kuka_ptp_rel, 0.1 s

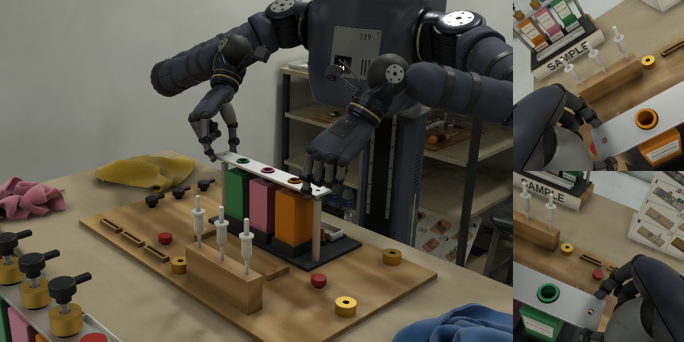R joints 61 36 -61 122 39 -88 87, 520 -64 955, 7 35 -94, 99 -17 1, 22, tips 15 21 124, 16 72 125, 6 45 63, -10 43 56, -22 41 51. L joints 67 54 -62 109 62 -69 46, 567 193 954, -2 -17 -98, -98 17 -1, 22, tips 15 -22 124, 15 -72 125, 6 -45 62, -10 -43 56, -22 -42 51. Torso joints 647. Base. Camera 1445 732 1371, -74 -57 -35, -61 79 0

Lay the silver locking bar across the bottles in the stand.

R: PTP_REL {A1 -0.24, A2 -0.02, A3 -0.14, A4 -0.12, A5 -0.30, A6 0.24, A7 -0.01}
R: GRIP(7.1)
L: PTP_REL {A1 -0.07, A2 -0.07, A3 -0.07, A4 -0.23, A5 0.20, A6 -0.09, A7 -0.16}
L: GRIP(7.2)
